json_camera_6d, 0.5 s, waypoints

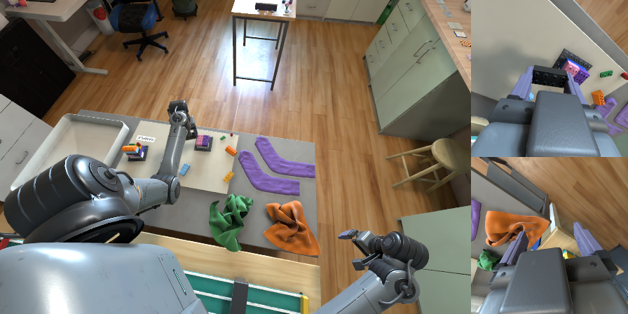R 423 326 638, 0 44 90, 60 72 -35, 94. L -246 -117 964, 0 44 90, 97 -21 10, 62. Base. Head 53 64. Camera 910, 0 -44 -90
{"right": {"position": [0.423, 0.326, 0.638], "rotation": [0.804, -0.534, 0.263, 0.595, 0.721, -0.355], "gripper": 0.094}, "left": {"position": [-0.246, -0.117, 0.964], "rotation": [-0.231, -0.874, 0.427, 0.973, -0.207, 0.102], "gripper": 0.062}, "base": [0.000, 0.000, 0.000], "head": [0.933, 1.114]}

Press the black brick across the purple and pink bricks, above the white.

{"right": {"position": [0.422, 0.326, 0.637], "rotation": [0.804, -0.534, 0.263, 0.595, 0.721, -0.355], "gripper": 0.094}, "left": {"position": [-0.194, -0.099, 0.961], "rotation": [0.075, -0.896, 0.438, 0.997, 0.069, -0.030], "gripper": 0.052}, "base": [0.000, 0.000, 0.000], "head": [0.933, 1.114]}
